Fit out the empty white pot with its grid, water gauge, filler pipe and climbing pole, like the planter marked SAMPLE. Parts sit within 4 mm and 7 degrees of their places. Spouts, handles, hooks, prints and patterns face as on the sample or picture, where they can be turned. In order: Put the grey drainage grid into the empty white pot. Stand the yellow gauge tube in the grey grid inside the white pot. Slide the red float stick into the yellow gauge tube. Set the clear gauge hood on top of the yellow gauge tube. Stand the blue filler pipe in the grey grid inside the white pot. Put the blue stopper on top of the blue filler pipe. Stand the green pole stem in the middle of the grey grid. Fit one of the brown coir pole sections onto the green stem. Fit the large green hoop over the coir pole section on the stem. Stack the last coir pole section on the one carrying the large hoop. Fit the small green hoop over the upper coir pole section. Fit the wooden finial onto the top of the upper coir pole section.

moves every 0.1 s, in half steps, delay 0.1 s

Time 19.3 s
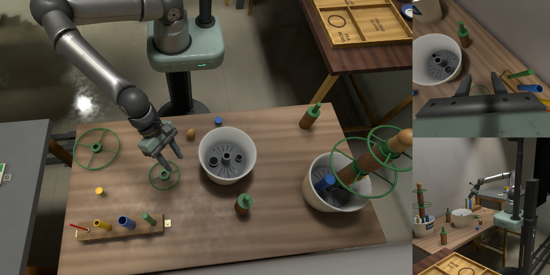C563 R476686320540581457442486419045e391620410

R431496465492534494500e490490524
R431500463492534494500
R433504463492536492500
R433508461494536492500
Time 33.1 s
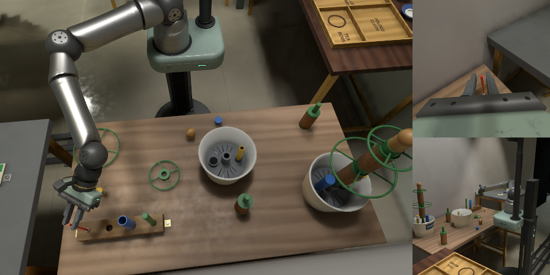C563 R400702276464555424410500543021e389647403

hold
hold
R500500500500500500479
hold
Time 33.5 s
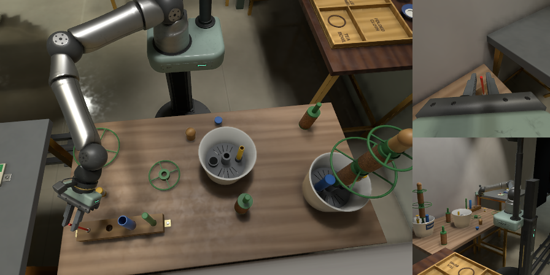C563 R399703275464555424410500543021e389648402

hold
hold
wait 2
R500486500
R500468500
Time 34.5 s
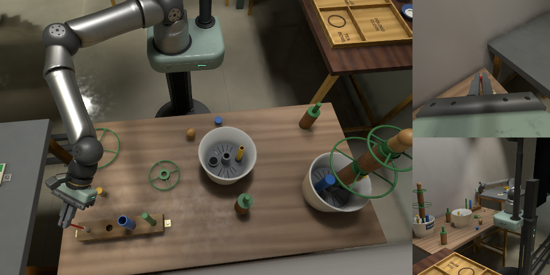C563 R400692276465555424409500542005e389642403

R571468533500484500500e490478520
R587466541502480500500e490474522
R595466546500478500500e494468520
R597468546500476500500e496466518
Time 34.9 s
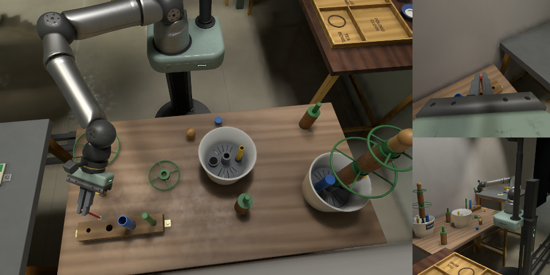C563 R417685284476555420404500529005e387636407

R595466546500476500500e498468516
R595464546500476498500e500470514
R595466546500476500500e504470510
R595466546502476500500e506470506
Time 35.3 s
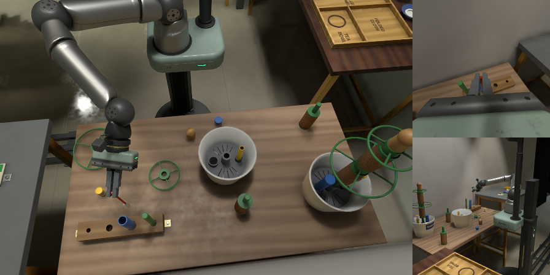C563 R439677295491554417401500511005e387629411

R597464546502476500500e508474502
R595466546500476500500e510472502
R595466548500474500500e512470502
R595464548500474498500
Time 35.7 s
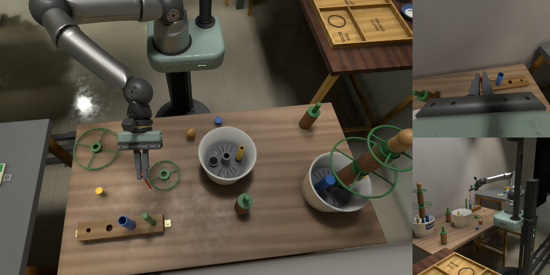C563 R460669305506555417400500493005e389622412

R597464548500474498500
R597466548500474500500
R597466548500474500500e520474488
R595468548500474500500e522480484
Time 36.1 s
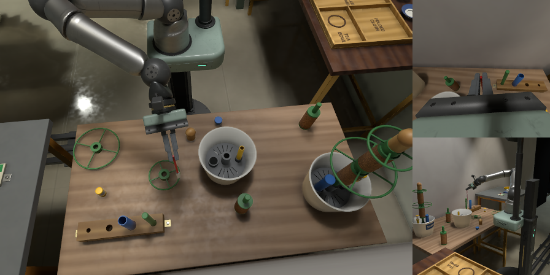C563 R482661316523555419404500473005e392615411

R595470550500474500500e524478484
R597472550500472500500e528478482
R599476552500472500500e530482479
R599482552500472500500e534486473
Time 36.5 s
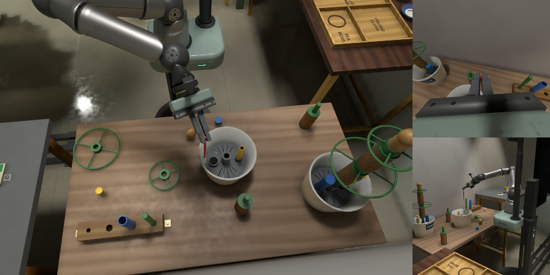C563 R504655327539555426411500454005e398610407

R599492552500474498500e539492465
R597506552500476498500e541500459
R587524545500478500500e541512455
R573536539500482500500e539522453
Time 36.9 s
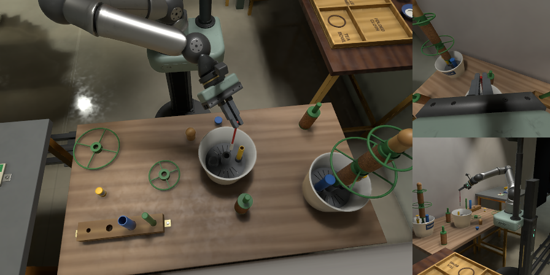C563 R526654339553554435422500437005e407608400

R546536525500490500500e527524464
R520530510502496500500e512522478
R506516504e502512490
hold
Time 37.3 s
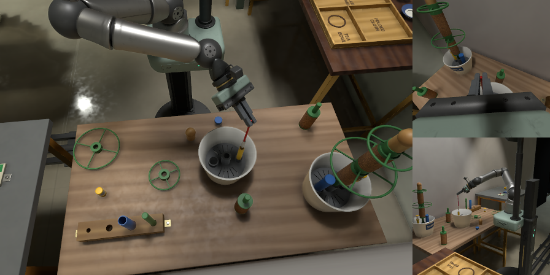C563 R534661343557555439427500432005e413613392

hold
hold
R500508500
R500516500
R500520500
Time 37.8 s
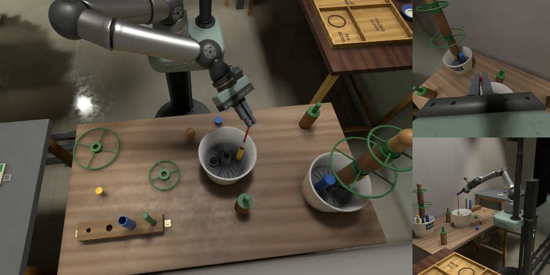C563 R534662344557555439427500432005e413614391

R500518500
R500520500
R500524500
R500528500
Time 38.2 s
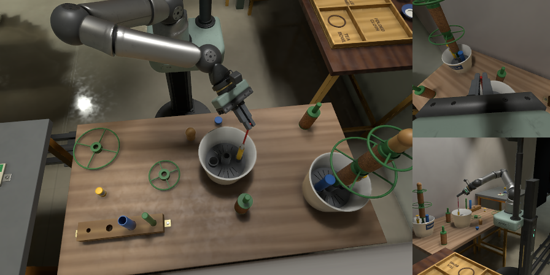C563 R535667344557555439427500432005e413617389

R500530498
R500534500
R500538500
R500548500
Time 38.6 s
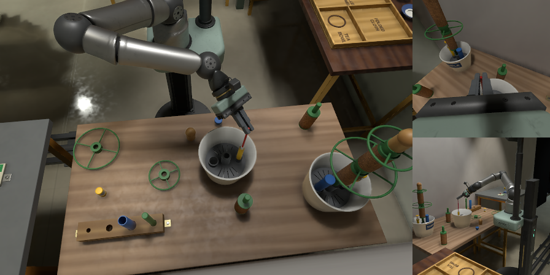C563 R535674343557555439427500432005e413622387

R500558500e498556482
R500560500
R500560500
R500560502
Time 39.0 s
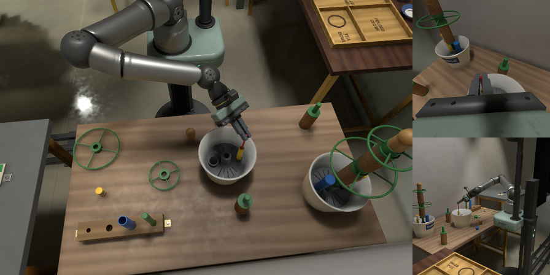C563 R535684343557555439427500432005e413633383

R500558500
R500552500
R498544500
R498532500
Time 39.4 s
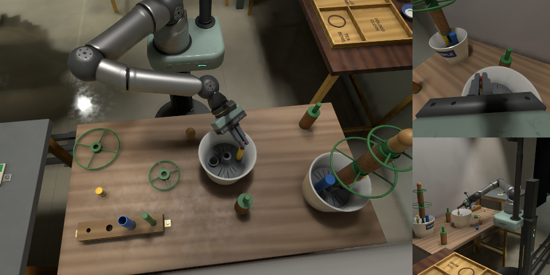C563 R535697343557555439427500432005e413644381

R500520500
R500508500
hold
hold
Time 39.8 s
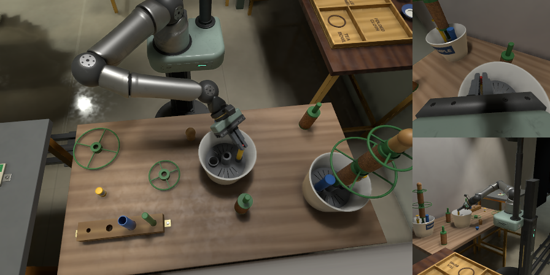C563 R535703343557555439427500432005e414648380

hold
R500502500500500500514
hold
hold
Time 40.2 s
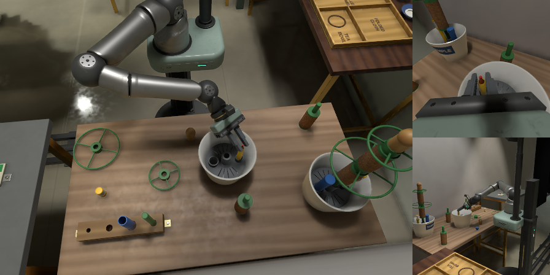C563 R534703344557555439427500432019e413649380

hold
R498492504
R492482510
R476470516
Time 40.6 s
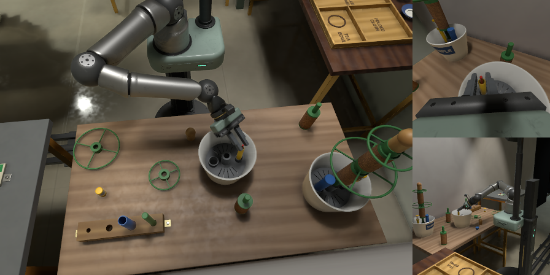C563 R534702344557555439427500432019e413648381

R456458519500502500500e457466533
R432462515500504500504
R408480502500508500500
R394498492500510500505
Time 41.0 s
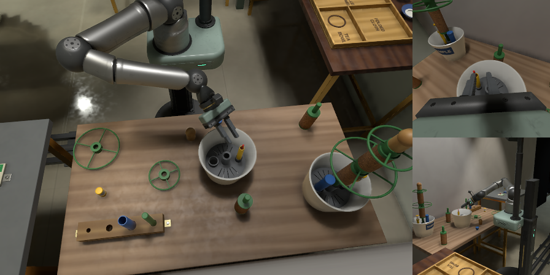C563 R522695347555555437425500434023e404641388

R390508486500510500500
R392514482500510500505
R392518478500510502500e441496585
R392520478502512502504e449498583
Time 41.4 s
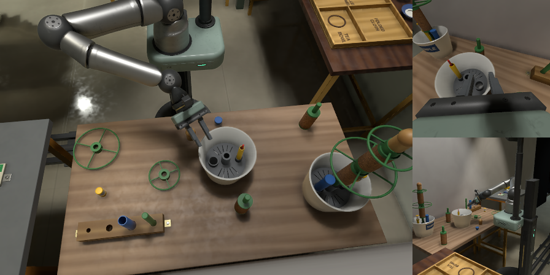C563 R497697344550555433420500440033e387638407

R392522478502512500500e459496579
R394524478500510500504
R394524478500510500500
R394526478500512500504
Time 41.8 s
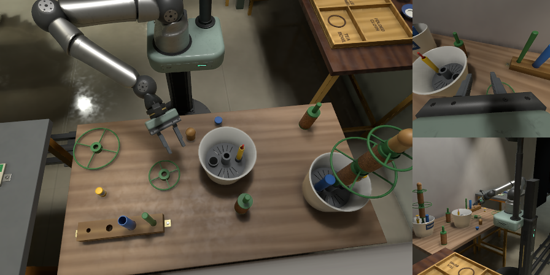C563 R473702339544555429415500447041e377637425

R394528476500512502500
R394528476502512500504
R396528478502510500500
R396530478500510502500
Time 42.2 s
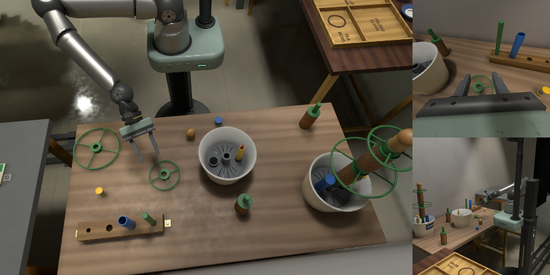C563 R450708334538556426411501455049e373637437

R394532476500512500500
R396532476500512500500
R398534476500510502500
R398538474500510500503
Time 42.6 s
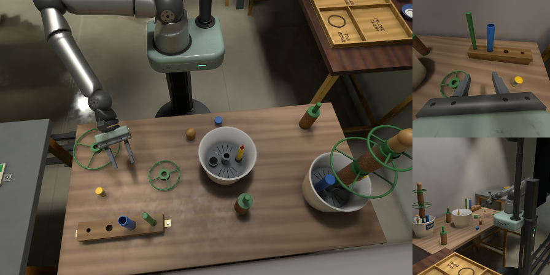C563 R426715329531556423407500462049e371638444

R400542470502512500500
R411546466502512500500
R427552463500508502500
R449550467500506502500
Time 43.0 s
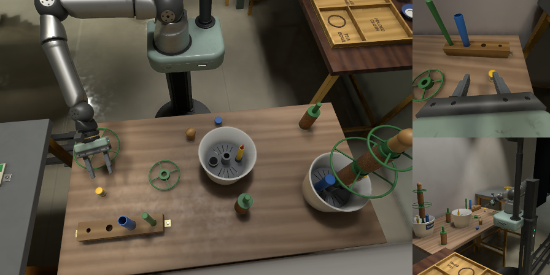C563 R405725322525557421405500470052e371642442

R476536474
R494522484
hold
R502502500
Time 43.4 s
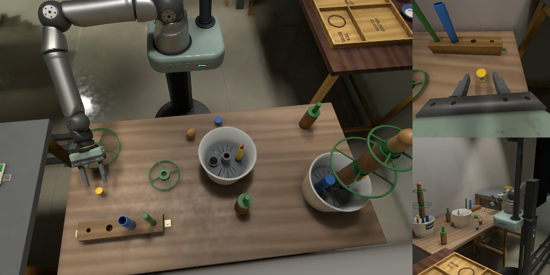C563 R400732317524557421404500471052e372648437

hold
hold
R502508492
R504518484500500500496
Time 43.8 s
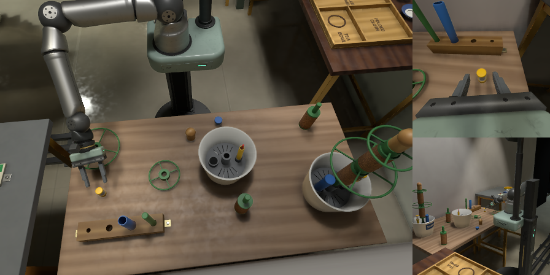C563 R401732317523557421404500472052e372649437

R508532476
R508538472500500500494
R508534474
R504522482
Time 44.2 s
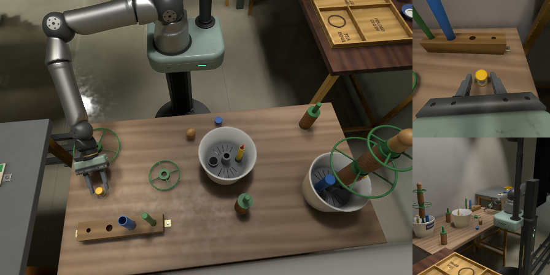C563 R402739311524557421404500471043e373655432

R502510492
hold
hold
R500500500500500500460
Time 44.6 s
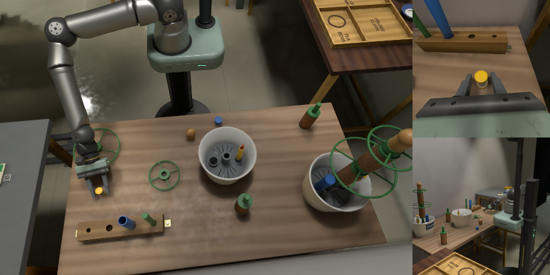C563 R403741310524557421404500471043e374658430

R500500500500500500460
R500500500500500500469
hold
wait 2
R500486500
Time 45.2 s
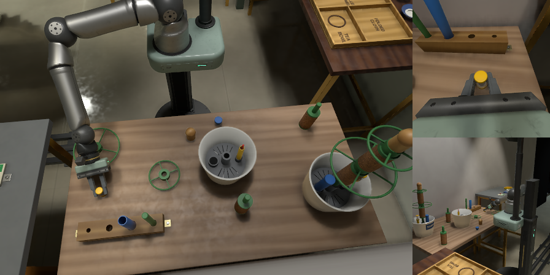C563 R403741310524557421404500471026e374658430

R504474502
R522470506
R546470511500498500500
R570466517500496500500
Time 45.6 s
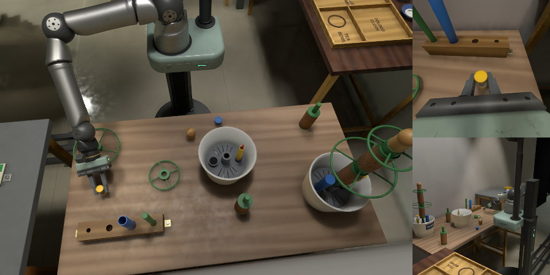C563 R406736311524557421404500471026e373654431

R586462521500494500500
R594458522500494500500
R594458522500494500500
R594458524500492498500
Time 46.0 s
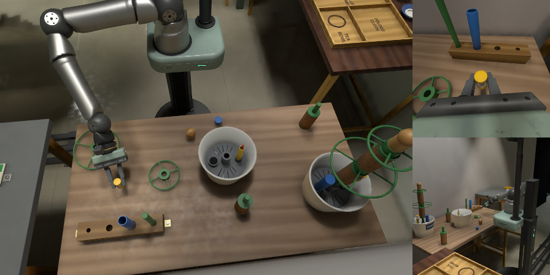C563 R425727315527557422405500467026e373652432

R594458524500492498500
R596458522500492500500
R596456522500492500500
R592454524500492500500
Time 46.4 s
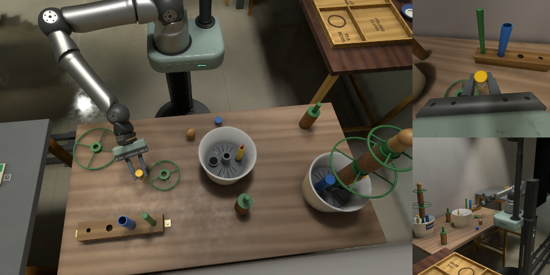C563 R447718321531557424408500462026e374648429

R592454524500492500500
R594454524500490500500
R594454522500490500500
R592454522500490500500
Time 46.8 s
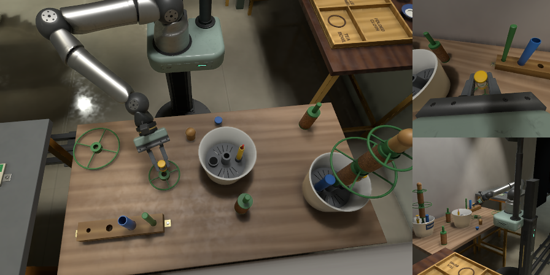C563 R467707326536557426410500456026e378643422

R592452524500488500500
R592452524500488500500
R592452524500488498500
R594454524500486498500
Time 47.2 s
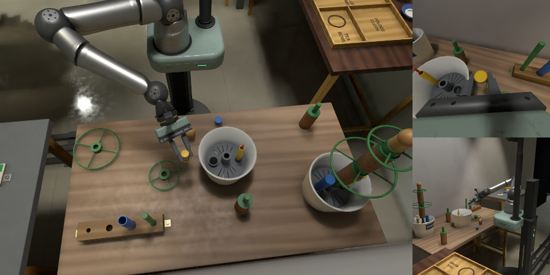C563 R488697331542557430414500448026e385636411

R594454524500486500500
R596458524500484500500
R598464526500484500500e551474451
R598476526500482500500e557490447
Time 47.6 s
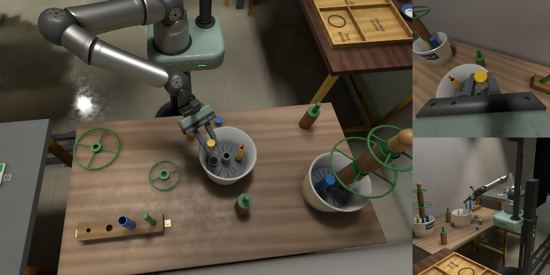C563 R509687337550557435421500439026e395627400

R600492526500480500500
R592512524500484500500
R576530519500488500500
R548532513500492498500
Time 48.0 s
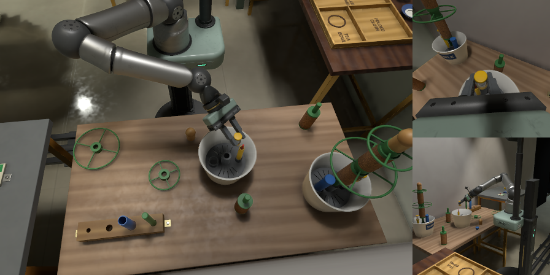C563 R530687342558557442429500429026e408627388

R524526506500496498500
R508514502500498500500
R502504500
hold
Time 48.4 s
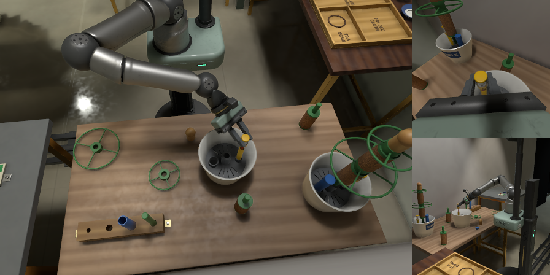C563 R535692343560557444431500427026e413633383

hold
R498514500
R498530500
R500544500
R500550500
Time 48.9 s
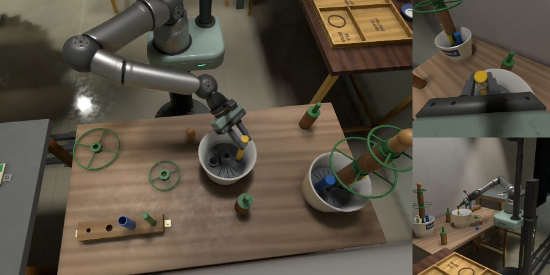C563 R535695343560557444432500427026e413636382

R500542500
R500530500
R498528500500500500500
R500532496500500498500
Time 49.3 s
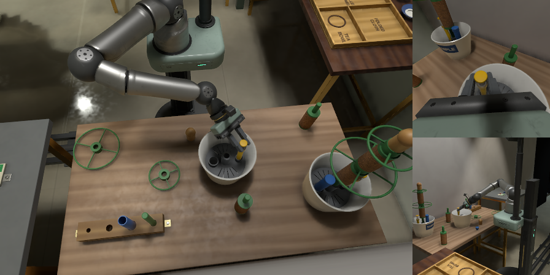C563 R535702343561556443432500427026e413644381

hold
hold
R500520498504502504500
R500514500
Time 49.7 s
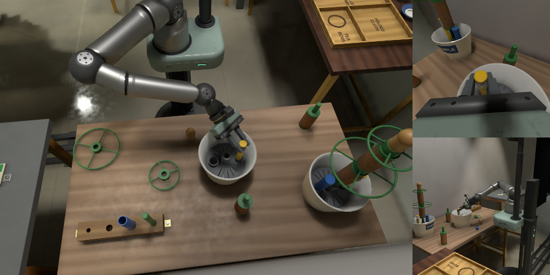C563 R535703343562554443432500427026e412647381

R500510498506502504500
R500508498
hold
R500508500502500502500
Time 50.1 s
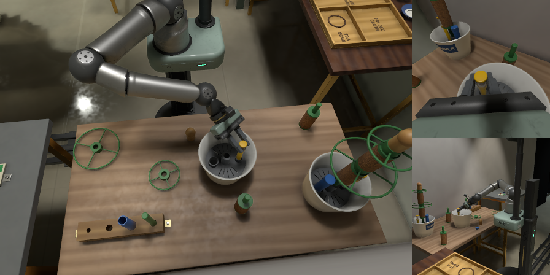C563 R535703343561555443431500427026e413646381

hold
hold
hold
hold
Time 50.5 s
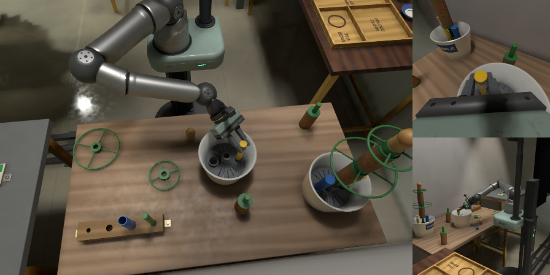C563 R535703343561555443431500427026e413645381

hold
R498504500
R498502500502500502514
hold
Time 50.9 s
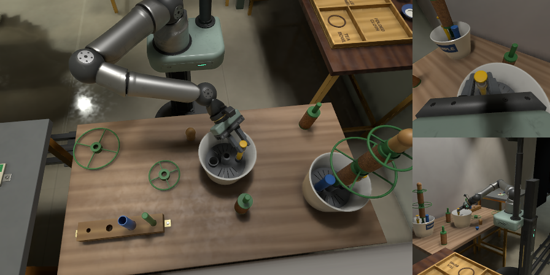C563 R535703343561555443431500427026e413645381

hold
hold
R500498500
R494488506
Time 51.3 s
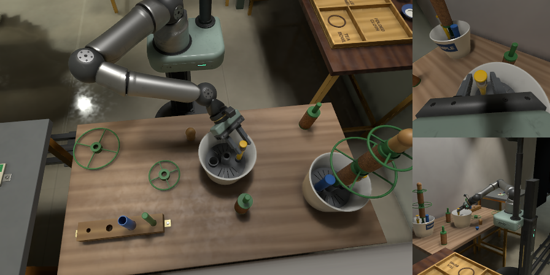C563 R535704343560556443431500427040e413645381

R486476512e482484514
R472462516500502500500
R456452515500506500500
R430452499500514500500
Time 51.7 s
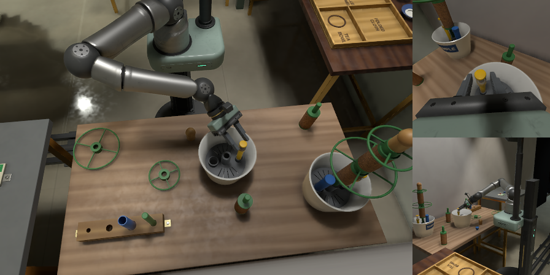C563 R532698345560556443431500428040e410640384

R408462478502522500505
R401474464502526500500
R399484456502526500505
R399492450502528500500e457488551
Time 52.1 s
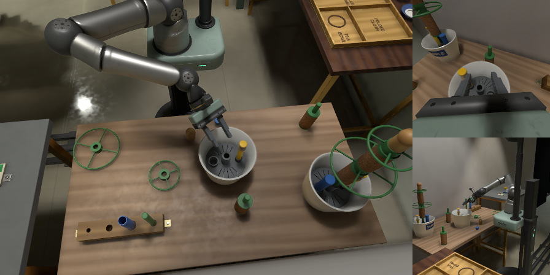C563 R513690342551557435421500439045e398630396

R401496448500528502500e463496543
R403500446500528502500e471496538
R403502442502528500505e479498532
R403506440502528500500e482502526
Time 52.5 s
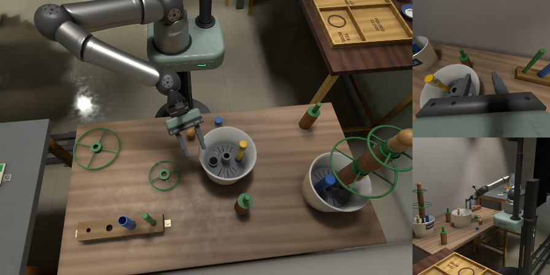C563 R491689330535558426410500457047e390628407

R405508438500528502500e490502516
R407512436500530502500e492508508
R409514436502530500500e496512502
R411514434502528500500e500510496
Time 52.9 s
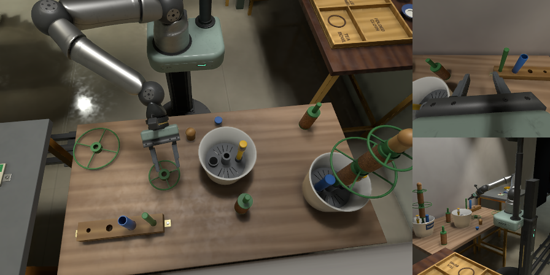C563 R469690317518559421403500478052e387629411

R415516433502528502503e504516486
R419522429500528502500e508522478
R423526429500528500500e512524472
R433528433500524500500e517526468
